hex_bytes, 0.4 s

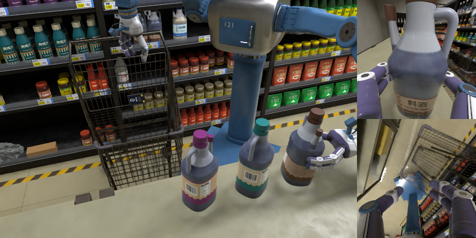R -162 396 941, 5 99 12, -74 -4 67, 54, tips 0 -36 145, 12 35 146, -12 35 146. L 327 524 562, -98 15 -10, -10 2 99, 81, tips 0 51 145, 12 -46 146, -12 -47 147. Camera 1499, -2 59 81, 100 3 0

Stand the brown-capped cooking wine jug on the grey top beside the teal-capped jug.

80080080080080080092F8008008008008008008008008007B580280D8008008007A2800800800800800800800800800
